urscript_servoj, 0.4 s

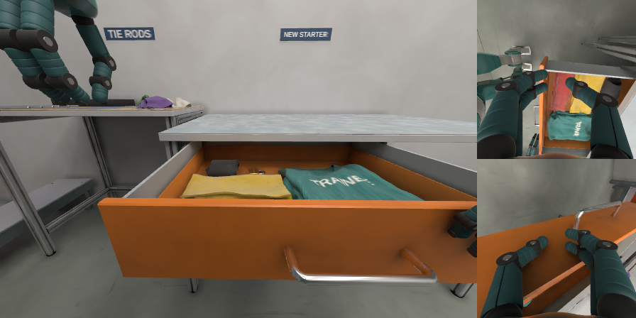R joints 54 123 -69 139 138 -14 -103, 327 -298 87, 24 52 -82, -9 85 52, 26, tips 0 -22 146, 12 21 147, -12 21 146. L joints 117 82 -63 128 -71 95 77, 404 199 261, 0 0 -100, 100 3 0, 27, tips 0 23 145, 12 -22 147, -12 -21 147. Torso joints 332. Base. Head 0 20. Camera 181 0 249, 94 0 -34, 0 -100 0
servoj([0.9452, 2.1490, -1.1967, 2.4226, 2.4136, -0.2400, -1.7910]) # right
rq_move(202) # right
set_thumb([0.000, -0.022, 0.146]) # right
set_index([0.012, 0.021, 0.147]) # right
set_middle([-0.012, 0.021, 0.146]) # right
servoj([2.0430, 1.4295, -1.1057, 2.2314, -1.2475, 1.6658, 1.3422]) # left
rq_move(200) # left
set_thumb([0.000, 0.023, 0.145]) # left
set_index([0.012, -0.022, 0.147]) # left
set_middle([-0.012, -0.021, 0.147]) # left
set_torso([0.332])
set_base([0.000, 0.000, 0.0000])
set_head([0.0011, 0.3492])

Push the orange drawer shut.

servoj([0.8159, 2.1141, -1.0038, 2.3836, 2.2453, -0.2176, -1.5702]) # right
rq_move(203) # right
set_index([0.012, 0.022, 0.147]) # right
set_middle([-0.012, 0.021, 0.147]) # right
servoj([2.0422, 1.4291, -1.1062, 2.2296, -1.2481, 1.6655, 1.3406]) # left
set_thumb([0.000, 0.023, 0.146]) # left
set_base([0.000, 0.000, 0.0002])
set_head([0.0011, 0.3478])
